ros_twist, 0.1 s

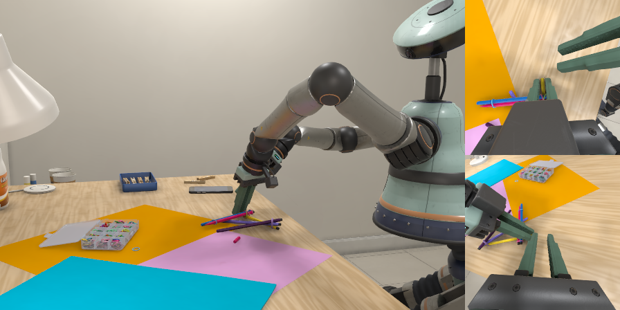R 481 248 59, 28 73 -62, 82 -52 -24, 20. L 461 302 17, 39 -17 -90, -38 -93 1, 12. Camera -229 1531 417, 49 -85 -17, -87 -50 0

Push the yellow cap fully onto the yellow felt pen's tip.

right_twist: {linear: {x: -0.006, y: -0.003, z: 0.001}, angular: {x: 0.23, y: 0.50, z: -0.46}}
right_gripper: {position: 0.022}
left_twist: {linear: {x: 0.000, y: 0.000, z: 0.000}, angular: {x: 0.00, y: 0.00, z: 0.00}}
left_gripper: {position: 0.022}
